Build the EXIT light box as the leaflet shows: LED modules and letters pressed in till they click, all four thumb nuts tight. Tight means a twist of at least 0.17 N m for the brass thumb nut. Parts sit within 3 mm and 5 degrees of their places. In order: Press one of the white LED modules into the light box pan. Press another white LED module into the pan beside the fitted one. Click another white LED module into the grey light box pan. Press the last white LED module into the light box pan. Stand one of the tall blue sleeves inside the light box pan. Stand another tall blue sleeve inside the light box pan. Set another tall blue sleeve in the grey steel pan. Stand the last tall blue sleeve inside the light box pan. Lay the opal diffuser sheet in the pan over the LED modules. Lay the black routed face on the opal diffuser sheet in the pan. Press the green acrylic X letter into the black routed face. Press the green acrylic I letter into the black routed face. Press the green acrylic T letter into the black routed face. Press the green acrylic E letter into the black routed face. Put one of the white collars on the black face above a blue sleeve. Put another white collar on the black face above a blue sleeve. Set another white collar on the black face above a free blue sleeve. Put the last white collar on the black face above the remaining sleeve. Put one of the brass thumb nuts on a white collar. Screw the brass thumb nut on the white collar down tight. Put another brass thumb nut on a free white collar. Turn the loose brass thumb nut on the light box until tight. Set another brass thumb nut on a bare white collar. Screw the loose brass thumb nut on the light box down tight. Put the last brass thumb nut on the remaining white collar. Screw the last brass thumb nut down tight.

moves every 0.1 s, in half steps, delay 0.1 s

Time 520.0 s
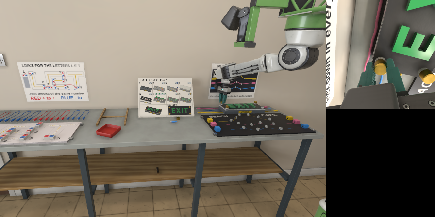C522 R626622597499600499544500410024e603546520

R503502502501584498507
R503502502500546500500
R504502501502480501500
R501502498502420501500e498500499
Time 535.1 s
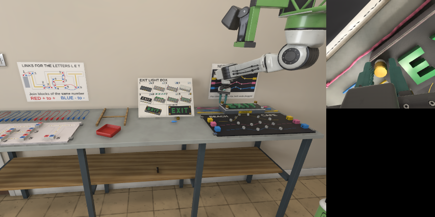C522 R627623598499600500595501470031e604546520

R501498498500388500500
R500498500500386500500
R500500500500386500500
R500500500500388500500e500502497
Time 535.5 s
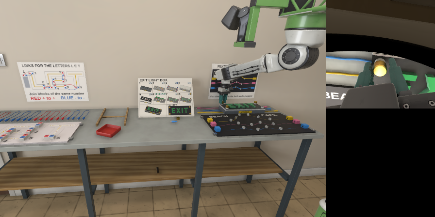C522 R627623597500600500586500551031e604547520

R500500500501388498500
R500498500500386500500
R501500498500386500500
R500500500500386500500e500504497
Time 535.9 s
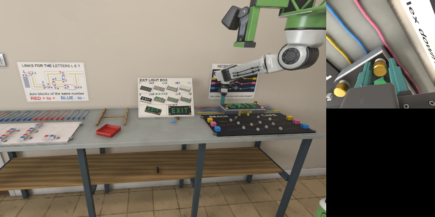C522 R627623598500600499520500598031e605548520

R500498500500392500488
R500498500500418500500
R501500498500456500500
R498500499500522500500
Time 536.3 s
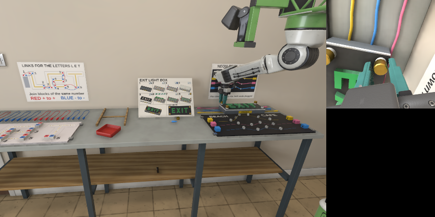C522 R627623598501600500448500585031e605549519

R500498500500580500500e498490503
R500498500500608500500
R500498500500614500500
R500498500500614500500
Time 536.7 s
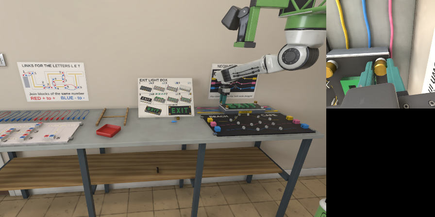C522 R627623597500600500487500599024e604549520

R499498502500614500500e500490503
R500498503500614500500
R500498503500614500500
R500498503500614500500
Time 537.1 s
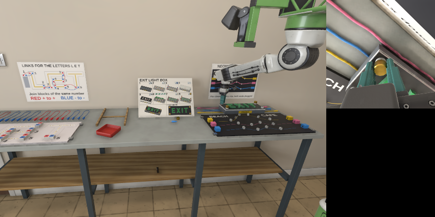C522 R627624597500600499565501576024e604548520

R501498506500614500500e505492504
R501498506501614498500
R502500504503614500500
R502500504503614500500e498492503
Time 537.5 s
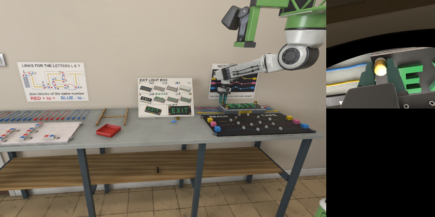C522 R626624597500600499600500502024e604547520

R502500504501614498500
R505500504501614498500
R505500504501614498500
R506500502501616498500
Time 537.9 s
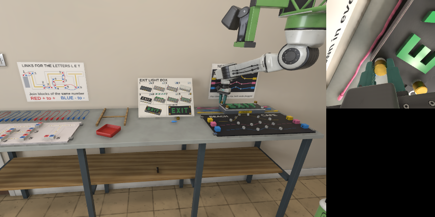C522 R626624597499600499569500427024e604546520

R506500502501610498510e499494502
R506500502501584498507
R506500502501554498500
R507500500501526498500
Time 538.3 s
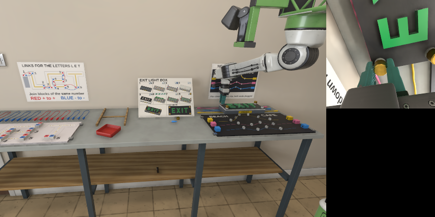C522 R626624597499600500501500400024e604545521

hold
R500498500
hold
hold
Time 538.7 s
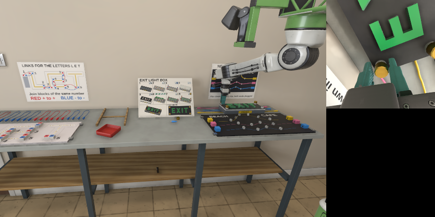C522 R627624598500600500489500401031e604545521

hold
R500500500500454500500
R500500500500408500500
R501500498500388500500
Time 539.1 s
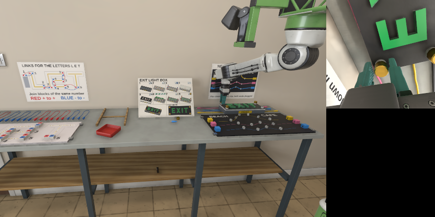C522 R627624598500600500512500401031e604545520

R501498498499386502500e503498500
R500498500500386500500
R500498500500388500500
R500500497498388499500e502500501
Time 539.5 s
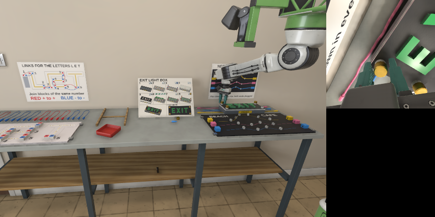C522 R627623598499600500575501434031e604546520

R501500498500386500500
R500500500500386500500
R500500500500388500500
R500498500500388500500
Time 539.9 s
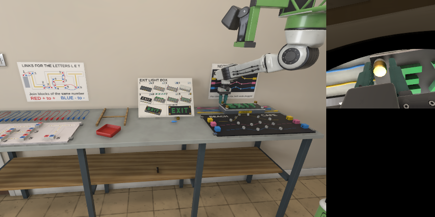C522 R627624597500600500598500522031e604547520

R500498500500386500500e498500499
R498500499500386500500
R500500500500386500500
R500498500500388500500
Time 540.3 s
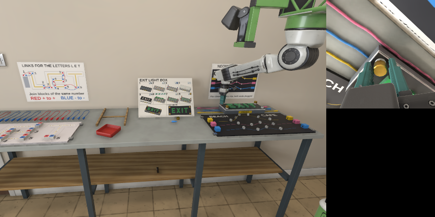C522 R627624597500600500549500587031e604548520

R500500500500388500500e500502497
R500500500500386500500
R500498500500392500488
R501500498500418500500
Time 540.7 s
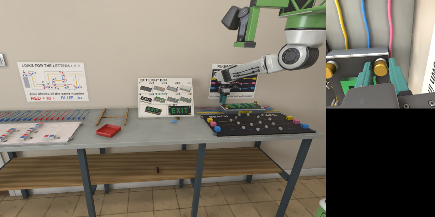C522 R627624598500600500468500595031e605549520

R500498500500456500500
R500498500500522500500
R501498498500580500500e497492500
R501498498500608500500
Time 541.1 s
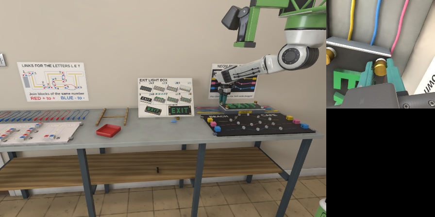C522 R627624598500600500458500591024e605550519

R500498500500614500500
R500498500500614500500
R500498500500614500500e498490503
R500498500500614500500
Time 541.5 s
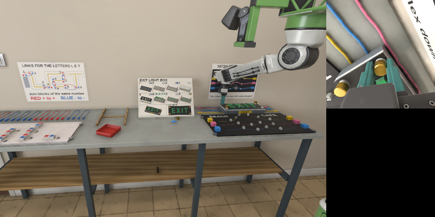C522 R627624597500600500539500592024e605549520

R502500501500612500500
R502500501500612500500
R500500503500614500500e502492504
R500500503500614500500
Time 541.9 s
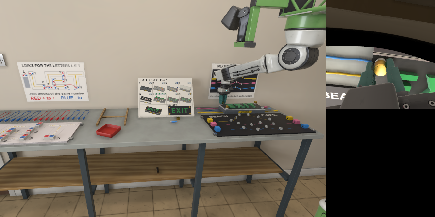C522 R626624597500600499595500533024e604548520

R502500504500614500500
R503500502500614500500
R503500502501614498500e499494502
R503500502501612498500
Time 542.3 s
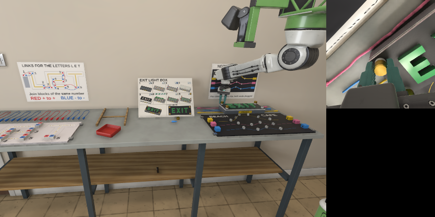C522 R626624597499600499587500451024e604547520

R503500502501612498500
R506500502501614498500
R506500502501610498510e499494502
R506500502501582498507
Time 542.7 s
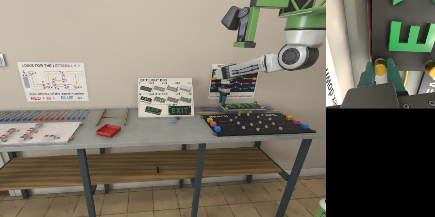C522 R626624597499600500523500403024e604546520

R504500501501544498500
R506500499501480498500
R503500500500420500500
R500498500500392500500
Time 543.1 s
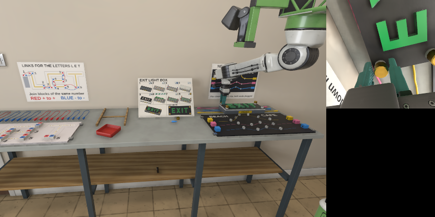C522 R627624597500600500503500400031e604545520

R500498500500386500500e502500501
R498500499500386500500
R500500500500386500500
R501500498500388500500
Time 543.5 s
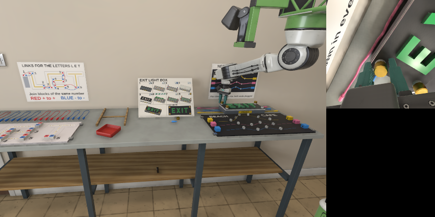C522 R626624598500600500582500442031e604546520

R501498498500388500500e502500501
R500498500500386500500
R499498502500386500500
R501500498500388500500
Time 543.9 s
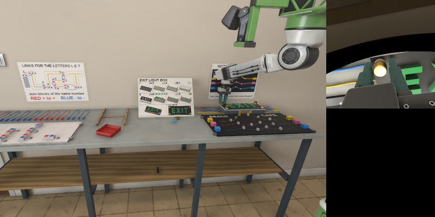C522 R627624598500600500598500522031e604547520

R500500500500388500500e500502497
R500500500500386500500
R500500500500386500500
R501498498500386500500e497502498
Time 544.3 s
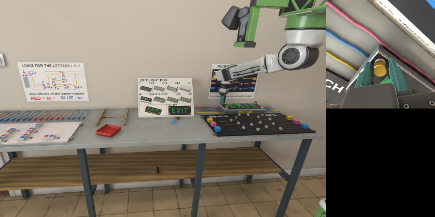C522 R627624598500600499558500582031e605548520

R500498500500388500500
R500498500500388500500
R501500498500392500485
R498500499502418501500
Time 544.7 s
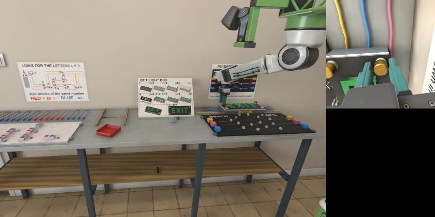C522 R627624597500600499469501595031e605549520

R500498500502448501500
R500500500500474500500e500496500
hold
hold
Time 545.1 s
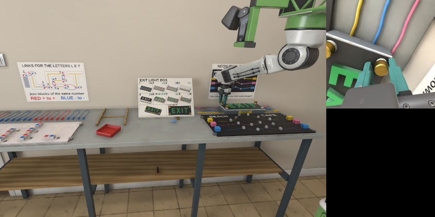C522 R627624597500600500439500579031e605549519

hold
hold
R501498498
hold
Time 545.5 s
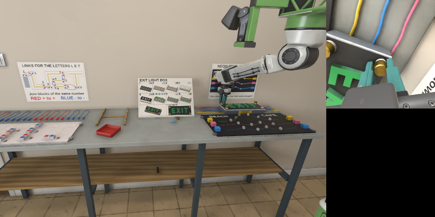C522 R627624598500600500439500579024e605549519

hold
R501498498500546500500
R501498498500594500500
R501498498500612500500
R501498498500614500500e498490503
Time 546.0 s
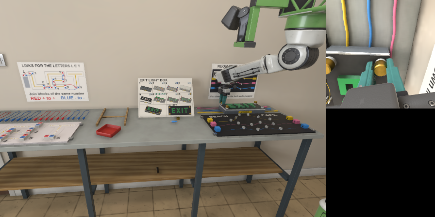C522 R627624598500600500478500598024e605549519

R500498500500614500500
R500498500500614500500
R500498500500612500500
R502498501500612500500
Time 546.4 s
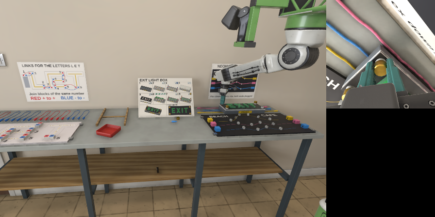C522 R627624597500600500558500582024e604548520

R502498501500614500500e503492507
R502498501500614500500
R500498503500614500500
R502498504500614500500
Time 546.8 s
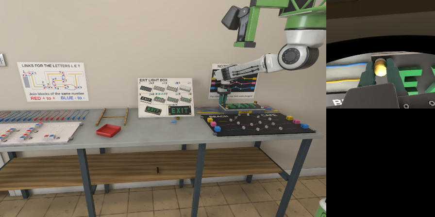C522 R626624597500600500599500512024e604547520

R503498502500614500500e502492504
R503498502502608501510
R503498502502582501507
R503498502501544498500
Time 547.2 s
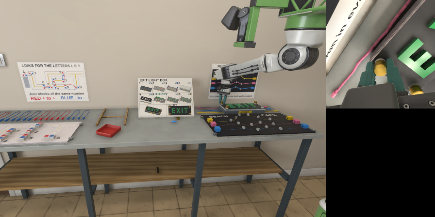C522 R626624597499600500578500438024e604546520

R503500502500478500500
R500500500500420500500e502498501
R501500498500392500500
R498498499500386500500
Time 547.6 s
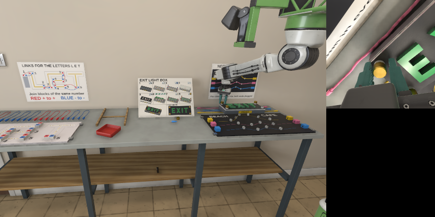C522 R627624598500600500587500451031e605546521

R500500500500386500500
R500500500500388500500
R498500499500388500500e498500499
R500498500500392500485
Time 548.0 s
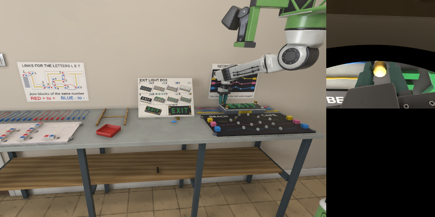C522 R627624598500600500591500542031e605548520

R500498500500418500500
R501500498500454500500
R501500498500514500500
R500500500500566500500
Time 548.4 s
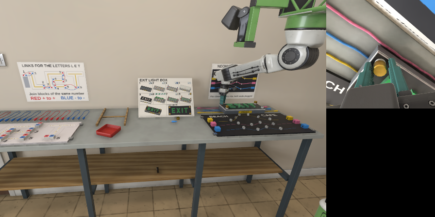C522 R627624598500600500562500579030e605548520

R500500500500592500500
R500498503500598500500e500490503
R500500503501598498500
R502500501501592498500
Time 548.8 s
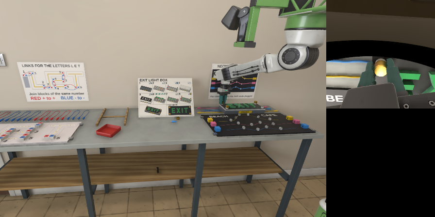C522 R626624597500600499597500526024e605547520

R503498500500560500500
hold
R503498500500506500500
hold
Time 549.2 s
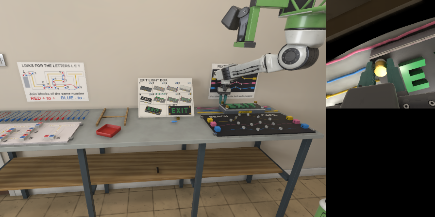C522 R626624597500600499600500492024e605547520

R502498501501502498510
R503498502501502498507
hold
R503498500500500500500
R498498499
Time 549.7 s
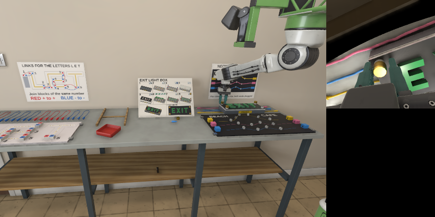C522 R627624598500600499600500490034e605547520

R498488499
R497476498
R490464490
R477460481500500500519e456484483
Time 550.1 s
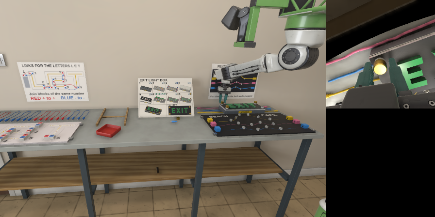C522 R626622597500600500600500491031e603546520

R454466464500498500500e433486466
R434478447500496500500e419496451
R421492438e416506439
R416500432498496499500e421508432
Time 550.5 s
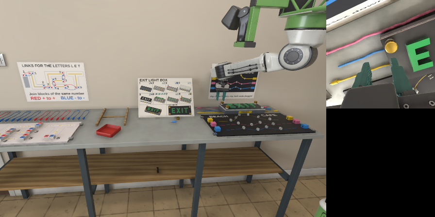C522 R617615590500600500600500492043e590544513

R413502429
R412500431500496500500
R412500431
R413500432497496500500
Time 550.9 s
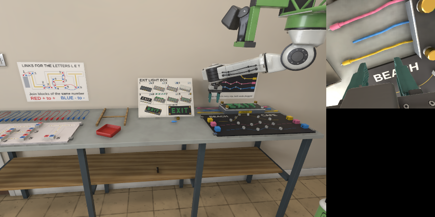C522 R601615577500600500600500494050e574546497

R411502435497496500500e453500429
R407502440500496500500e456494431
R402500448500496500500e463492439
R400500457e473494448
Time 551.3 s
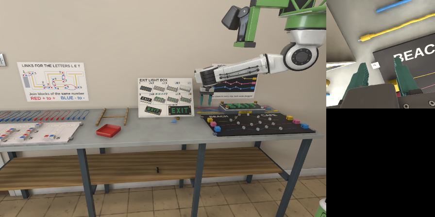C522 R580615562500600500600500498050e563546481

R397500462500496500500e478494455
R394500462500494500500e481492461
R394500462
R397500465499496502500
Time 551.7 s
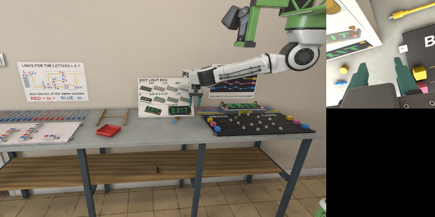C522 R560615554500600500600500500050e558545471

R403500467500496500500
R414500469500496500500
R438502477
R461500486
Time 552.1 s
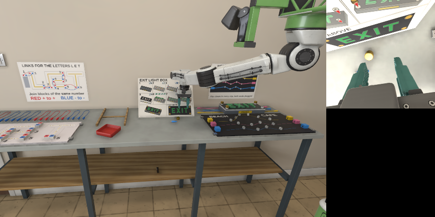C522 R537616545501600500600499503050e556544466

R480500493
hold
hold
hold
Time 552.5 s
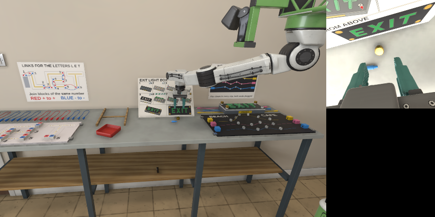C522 R531616543500600500600500504050e556544466

hold
R500508500500500500492
R500520500e502502504
R500540500
R498554499
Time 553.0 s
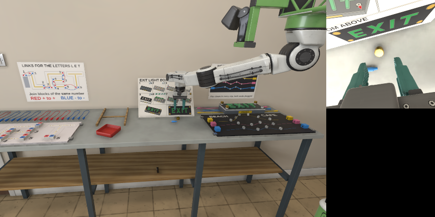C522 R531619544500600500600500504048e556544466

R498562499
R497560500
R500552500
R500540500
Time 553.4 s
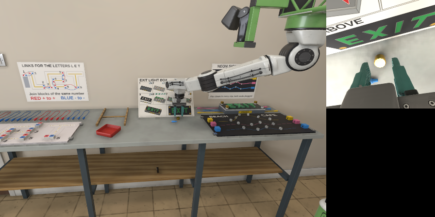C522 R531632543500600499600500504042e559550469

R500526500
R500516500
hold
R500500500
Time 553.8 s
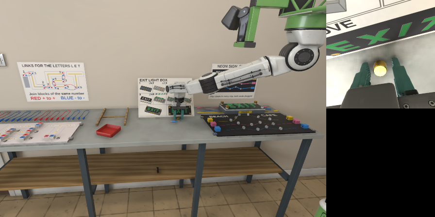C522 R531637543500600500600500504042e561553471

R500500500500498500460
R500500500500498500460
R500498500500500500460
hold
hold
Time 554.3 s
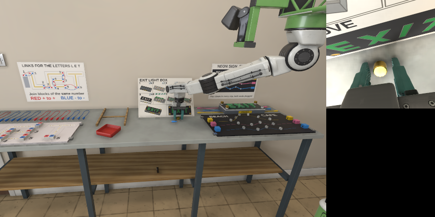C522 R531637544500600500600500504042e561553471

R500500500500500500466
hold
hold
hold
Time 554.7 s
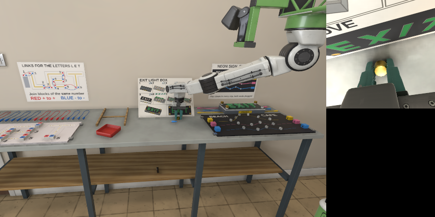C522 R531637544500600500600500504024e561553471

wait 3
R501488498
R501474498
R500450500e483472485
R500432500
R503420500
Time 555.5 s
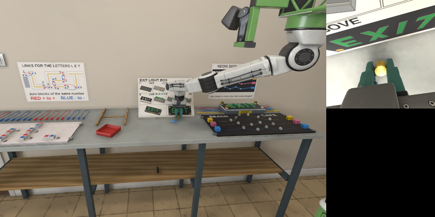C522 R531632543500600500600500504024e559551469

R509420501500498500500
R530432507500490500500
R552450510500482500500
R577474516498476499500e498492499
